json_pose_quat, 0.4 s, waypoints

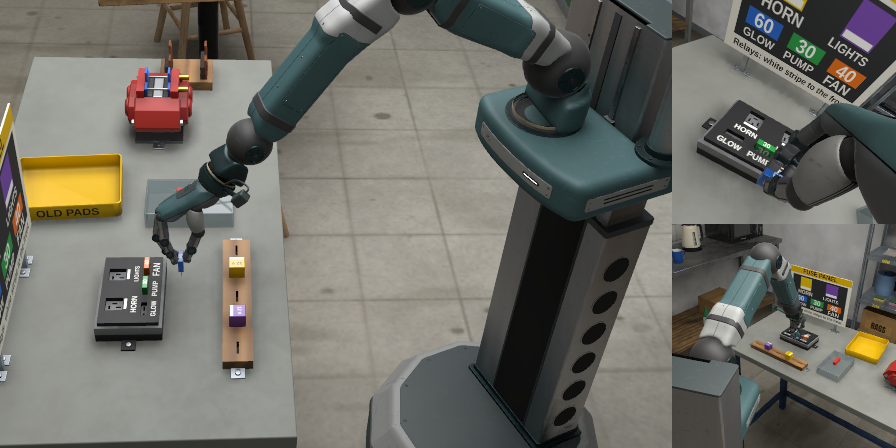R 717 -85 99, 10 21 -97, 89 -45 -1, 4, tips 15 36 124, 22 54 126, 4 56 125. Base. Camera 1096 1080 1206, -39 -66 -64, -89 45 7
{"arm": {"position": [0.717, -0.085, 0.099], "rotation": [0.063, -0.845, -0.522, -0.096], "gripper": 0.004, "thumb": [0.015, 0.036, 0.124], "index": [0.022, 0.054, 0.126], "middle": [0.004, 0.056, 0.125]}, "base": [0.000, 0.000, 0.000]}

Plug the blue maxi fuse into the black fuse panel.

{"arm": {"position": [0.793, -0.050, 0.093], "rotation": [0.064, -0.830, -0.545, -0.098], "gripper": 0.000, "thumb": [0.017, 0.053, 0.118], "index": [0.020, 0.042, 0.120], "middle": [0.004, 0.050, 0.122]}}
